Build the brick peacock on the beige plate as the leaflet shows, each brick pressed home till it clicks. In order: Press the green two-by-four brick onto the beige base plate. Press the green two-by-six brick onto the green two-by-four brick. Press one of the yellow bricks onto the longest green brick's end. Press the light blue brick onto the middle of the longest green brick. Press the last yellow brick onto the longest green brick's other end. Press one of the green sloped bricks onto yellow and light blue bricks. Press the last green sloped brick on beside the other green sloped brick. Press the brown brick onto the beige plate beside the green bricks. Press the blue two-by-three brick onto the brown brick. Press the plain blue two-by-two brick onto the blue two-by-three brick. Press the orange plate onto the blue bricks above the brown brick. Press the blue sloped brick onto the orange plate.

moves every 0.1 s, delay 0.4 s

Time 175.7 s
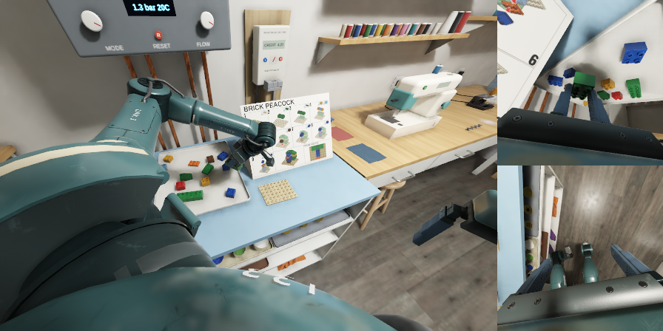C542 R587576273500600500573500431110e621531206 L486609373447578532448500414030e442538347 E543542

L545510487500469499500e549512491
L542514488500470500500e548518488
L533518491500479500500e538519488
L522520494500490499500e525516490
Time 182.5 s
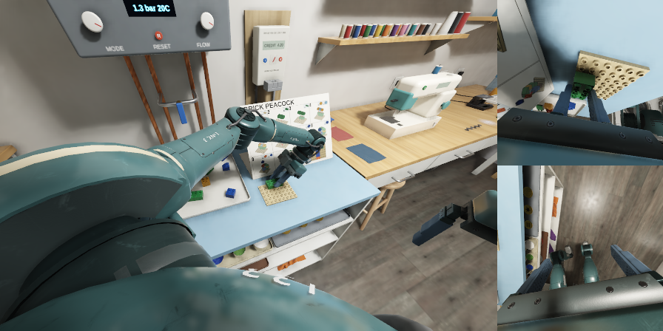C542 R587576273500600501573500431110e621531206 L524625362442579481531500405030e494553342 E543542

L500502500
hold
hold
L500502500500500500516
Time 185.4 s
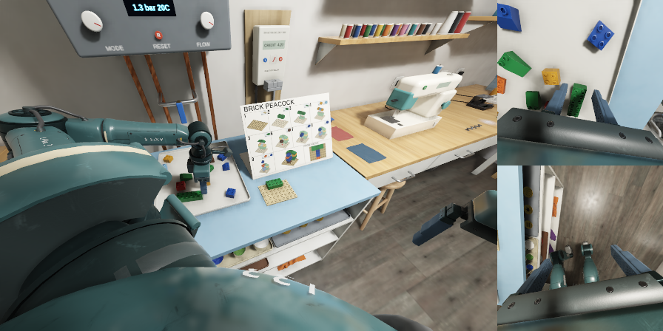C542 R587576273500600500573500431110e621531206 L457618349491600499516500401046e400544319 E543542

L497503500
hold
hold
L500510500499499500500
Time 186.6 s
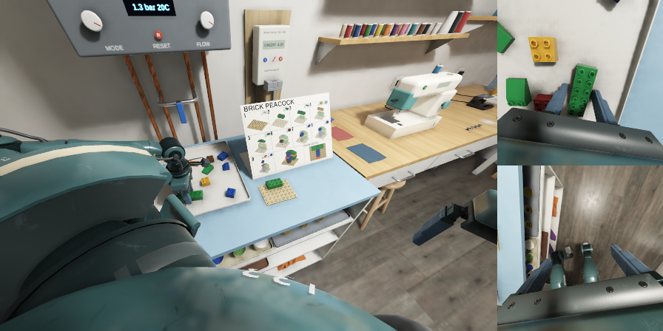C542 R587576273500600500573500431110e621531206 L444629346500600500516500401046e390546302 E543542

L500500500500500500460
L500500500500500500466
hold
hold
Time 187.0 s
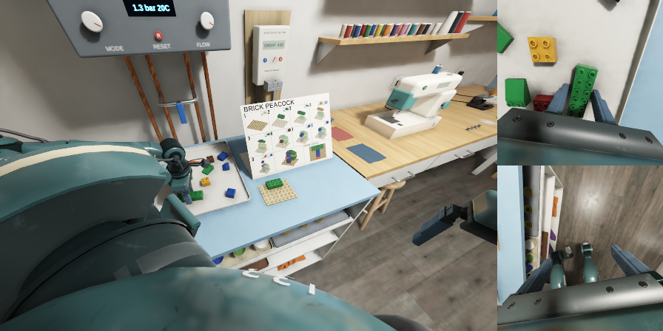C542 R587576273500600500573500431110e621531206 L444629346500600500516500401038e390546302 E543542

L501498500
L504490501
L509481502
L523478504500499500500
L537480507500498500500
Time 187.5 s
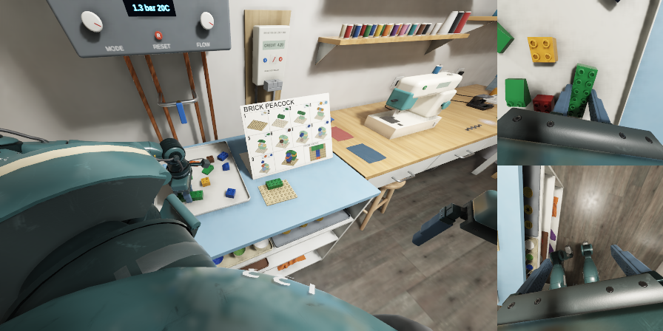C542 R587576273500600500573500431110e621531206 L444629346500600500516500401031e390546302 E543542

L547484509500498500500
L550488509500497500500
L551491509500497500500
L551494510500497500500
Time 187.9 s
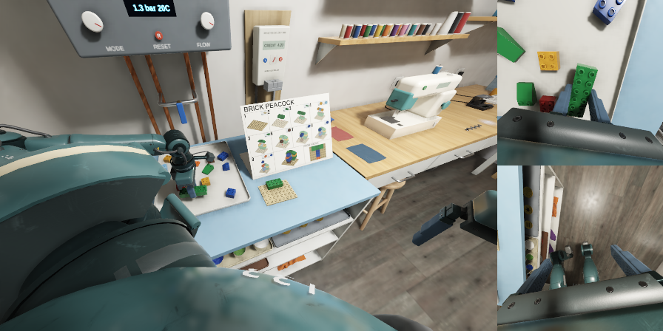C542 R587576273500600500573500431110e621531206 L451622348500600500517500401031e391546305 E543542

L551496510500497499500
L551496510500497499500
L551497509
L551498509500498500500e549492528
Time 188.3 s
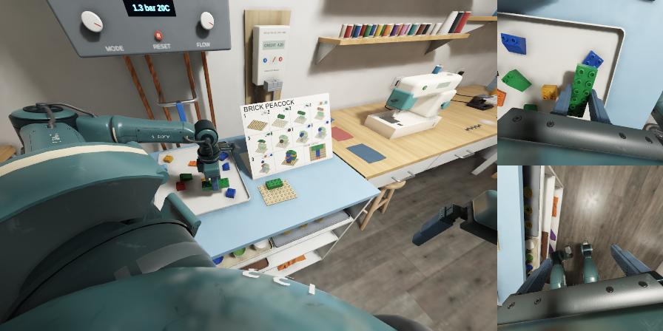C542 R587576273500600500573500431110e621531206 L472617352499600500521500402031e403543323 E543542

L551500509500497500500e551492525
L552500510500497499500e549493520
L550502509500497499500
L548504509
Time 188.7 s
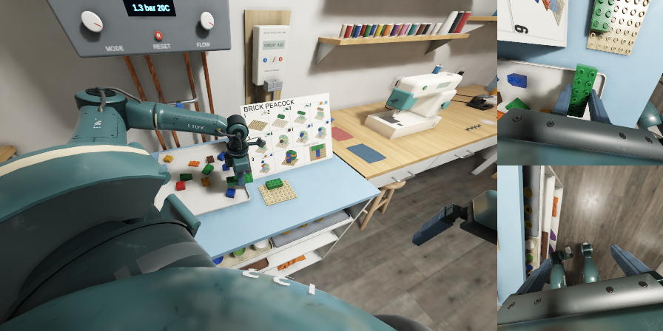C542 R587576273500600500573500431110e621531206 L494616356500600500524500403031e421541338 E543542

L539507508500498500500
L528508505
L515509503
L505508501
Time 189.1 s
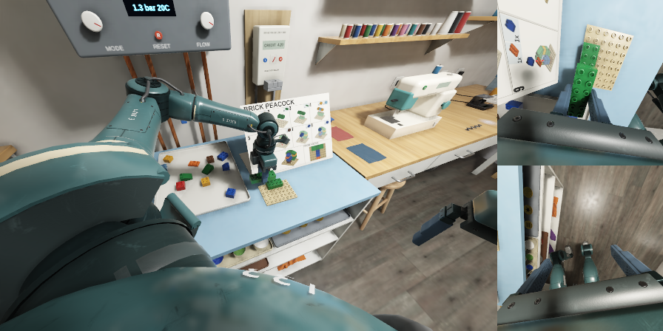C542 R587576273500600500573500431110e621531206 L515616360500600500529500404031e442538347 E543542

L500505501
L499502500
hold
hold
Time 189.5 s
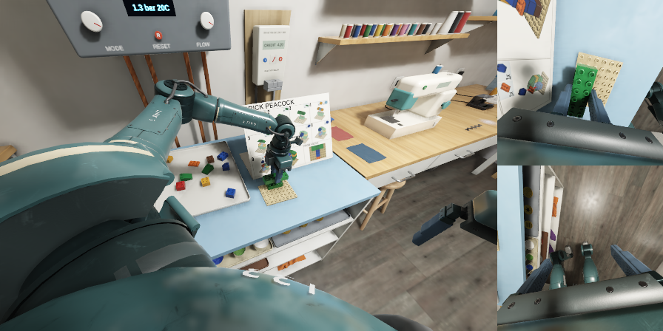C542 R587576273500600500573500431110e621531206 L525620362500600500530500405031e455540349 E543542

hold
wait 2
L500502500
L500505501500499500500
L500506501
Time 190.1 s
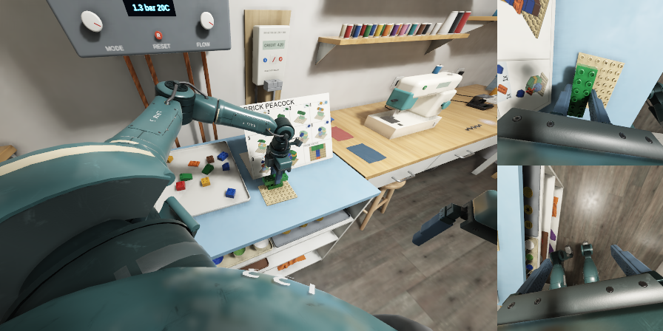C542 R587576273500600500573500431110e621531206 L525621362500600500530500405031e456540349 E543542

L499505500
L499503499
L499504499
L500508500
L500514500
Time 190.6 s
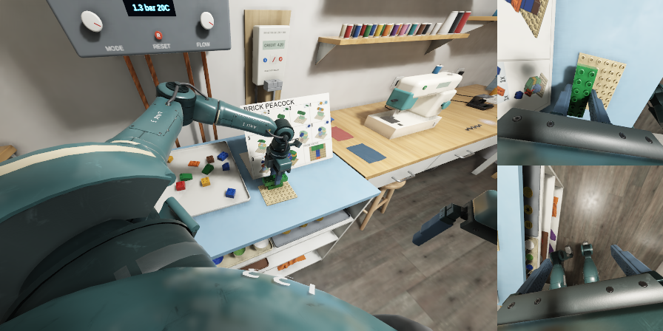C542 R587576273500600500573500431110e621531206 L525622362500600500531500405031e456541349 E543542

L500516500500500500500
hold
L500508500
L500503500
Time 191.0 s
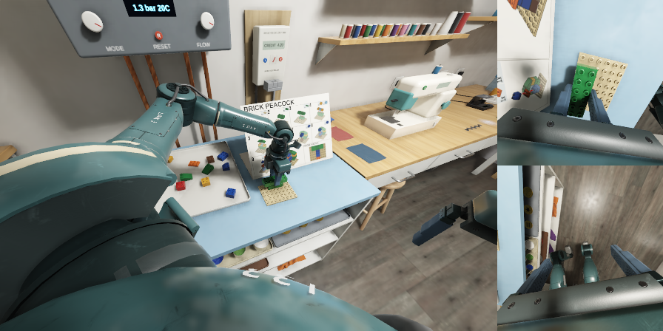C542 R587576273500600501573500431110e621531206 L525623362500600500531500405031e456542350 E543542

L500502500
hold
hold
hold
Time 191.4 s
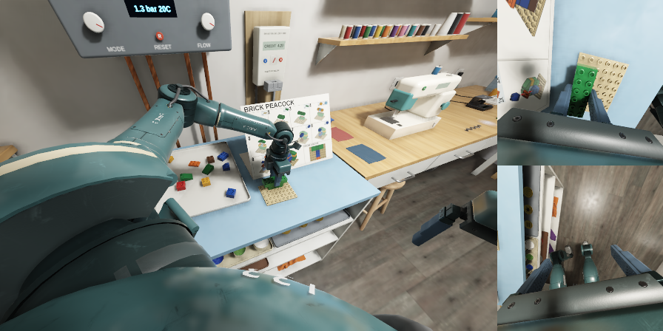C542 R587576273500600501573500431110e621531207 L525624362500600500531500405031e456542350 E543542

L500502500500500500511
hold
hold
hold
L500498500
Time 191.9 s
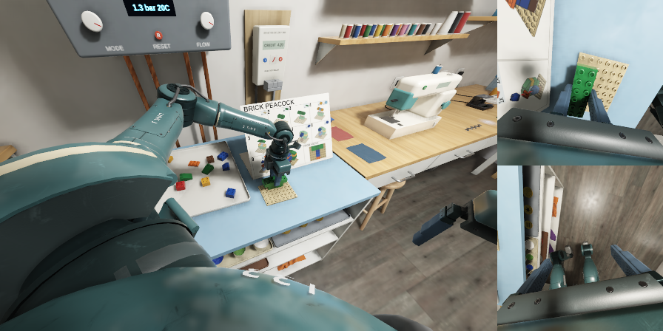C542 R587576273500600500573500431110e621531206 L525624362500600500531500405031e456542350 E543542

L500488500
L500479500
L501480500
L501489499
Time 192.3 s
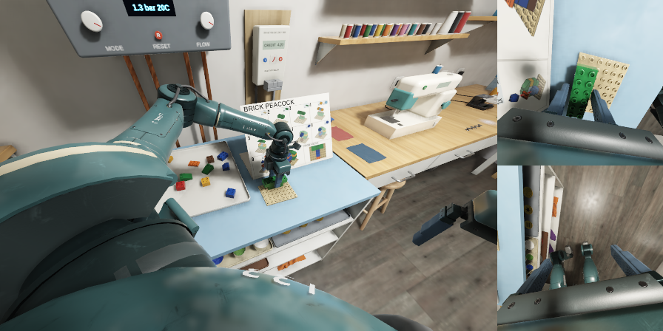C542 R587576273500600500573500431110e621531206 L525624362500600500531500405042e456542349 E543542

L500495500
hold
hold
L500501500500500500468
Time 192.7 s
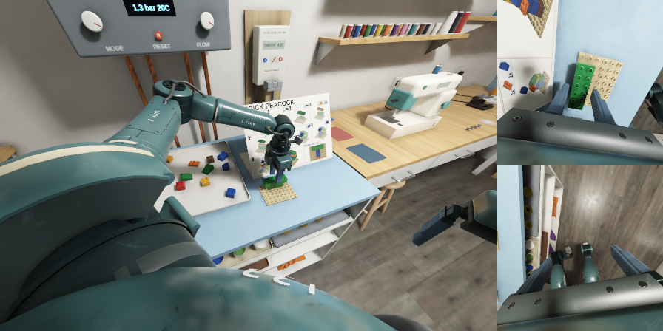C542 R587576273500600500573500431110e621531206 L525618362500600500531500405042e455540349 E543542

hold
hold
hold
hold
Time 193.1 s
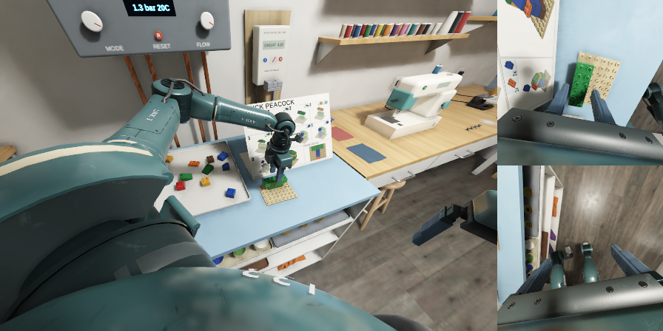C542 R587576273500600500573500431110e621531206 L525616362500600500531500405042e454539349 E543542

hold
hold
L500504500e502498500
L500509500
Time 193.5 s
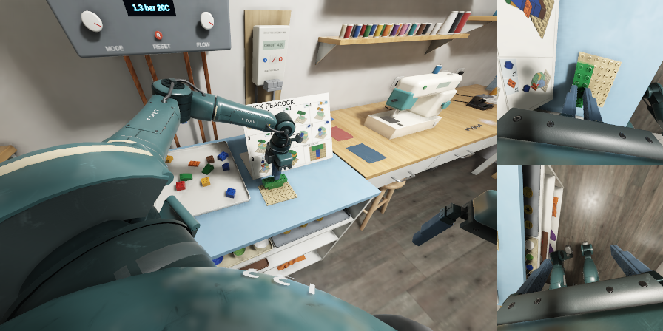C542 R587576273500600500573500431110e621531206 L525617362500600500531500405009e454539349 E543542

L500513500
L500514500
L500515500
hold
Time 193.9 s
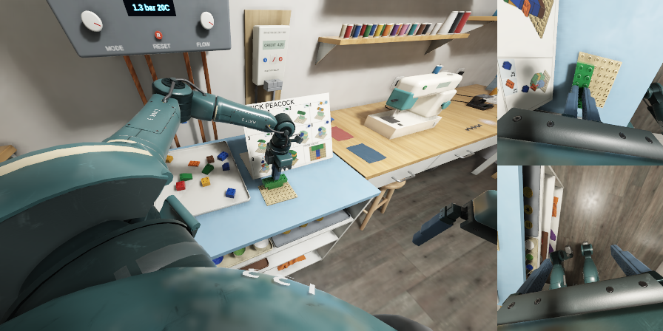C542 R587576273500600500573500431110e621531206 L525618362500600500531500405009e455539349 E543542

L500508500
L500501500
L500498500
hold
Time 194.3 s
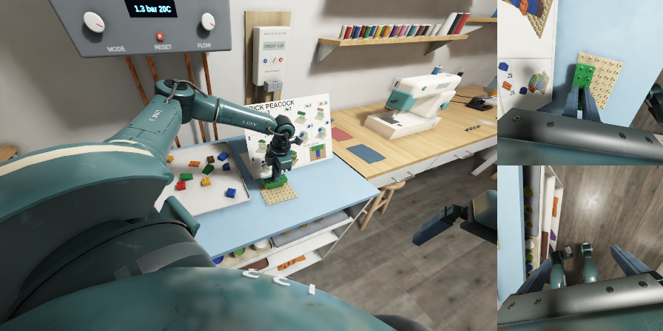C542 R587576273500600501573500431110e621531207 L525619363500600501531501405009e456540350 E543542

L500497500
hold
hold
hold
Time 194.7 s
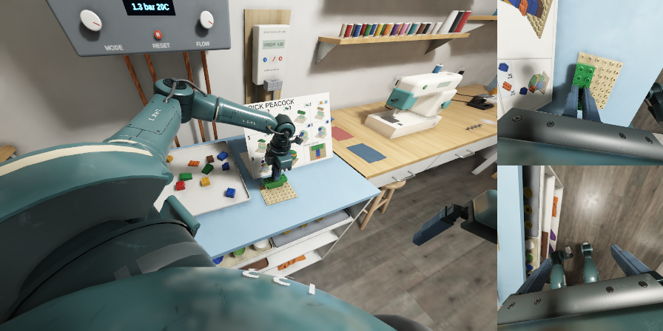C542 R587576273500600500573500431110e621531206 L525618362500600500531500405009e455539349 E543542

L492496499500499500537
L481493499500497500500
L466494499500493498500
L454498499501488497500
L447501499501485497500
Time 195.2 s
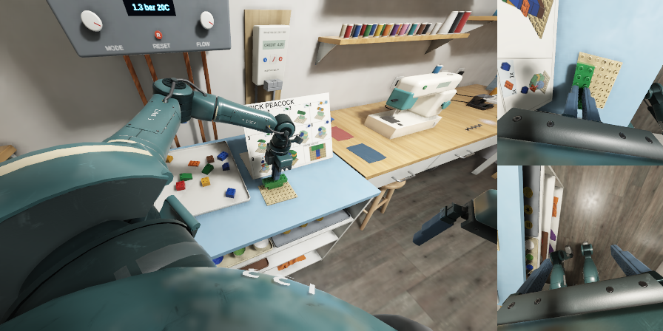C542 R587576273500600500573500431110e621531206 L525618362500600500531500405009e455539349 E543542

L446502500502484497500
L445502501502484497500
L445502502502484497500
L445502503502485497500
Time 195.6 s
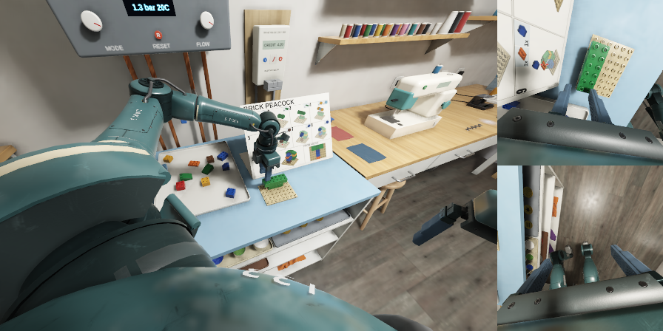C542 R587576273500600500573500431110e621531206 L512616361502600501541500409038e440539347 E543542

L446502504502485498500
L446502506502485498500
L446502508503485498500e466509459
L446502509503485498500
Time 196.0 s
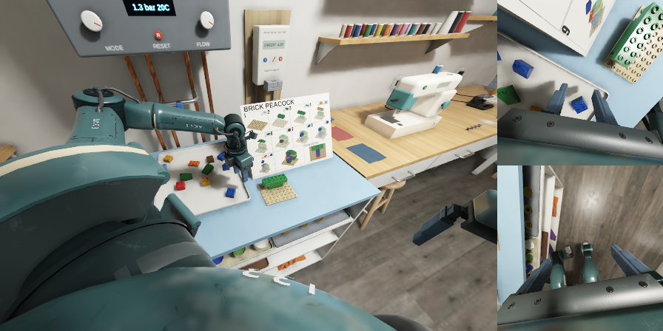C542 R587576273500600500573500431110e621531206 L489616362507600505561500420046e417541336 E543542

L447502510503486498500
L447503512502486499500
L448502514502486499500
L449502517503487499500e489504476
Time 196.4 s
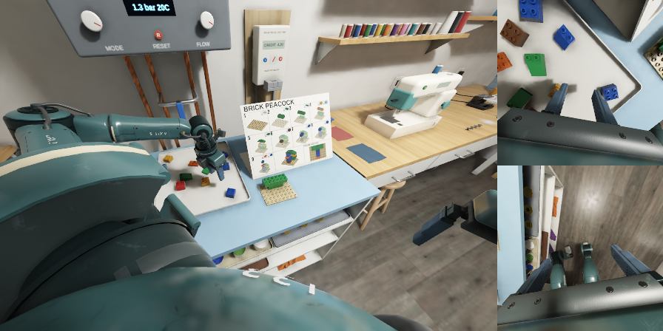C542 R587576273500600500573500431110e621531206 L466617364509599511577500436046e400544319 E543542

L448502520503488499500e492507480
L451502523503488499500
L453502526503489499500
L454502530502490500500
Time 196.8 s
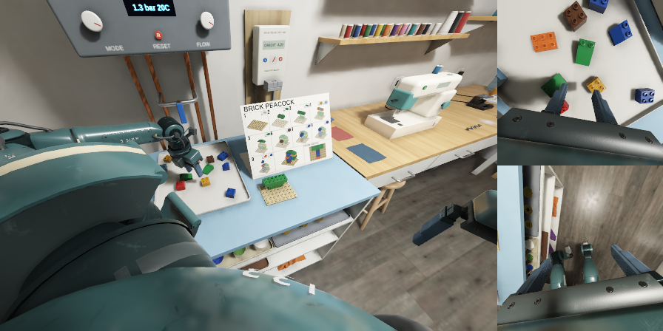C542 R587576273500600500573500431110e621531206 L444618369509598516588500453046e391546305 E543542

L458501534502492500500e506503514
L464501537502495500500e509503520
L470501538e513499527
L479501533e515497529
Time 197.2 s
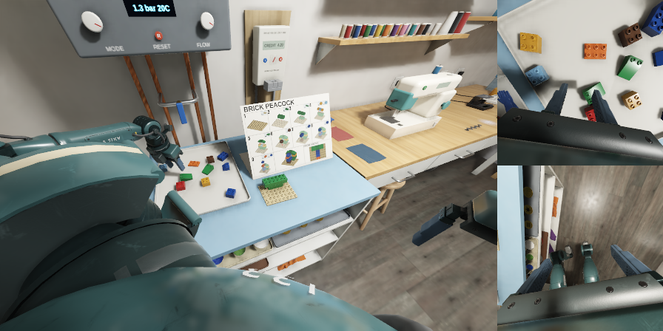C542 R587577273500600500573500431110e621531206 L422619378507597521595500469046e389548300 E543542

L488501525e513497523
L495502514
hold
hold
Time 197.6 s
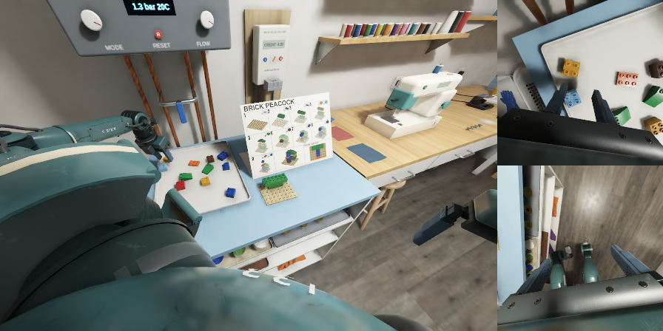C542 R587576273500600500573500431110e621531206 L406619393506597523597499477046e393548308 E543542

L500501500
hold
hold
L501509502
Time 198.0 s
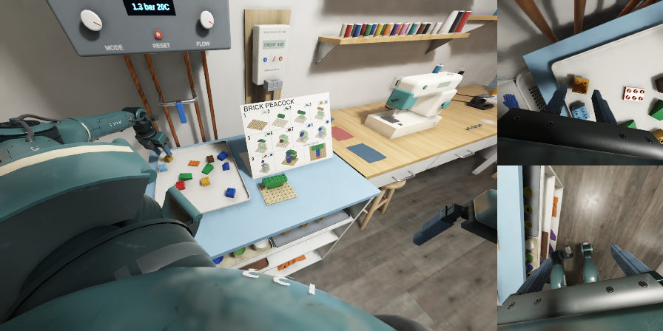C542 R587576273500600500573500431110e621531206 L403620400506597524597500477046e397547315 E543542

L502518505500499500500
L502520505
L501514504
L500507502
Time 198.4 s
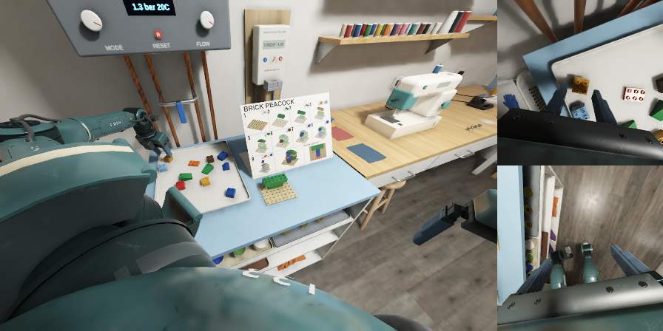C542 R587576273500600500573500431110e621531206 L403620400506597524597500477046e397547315 E543542

hold
hold
L501500500500500500460
L500500500500500500460
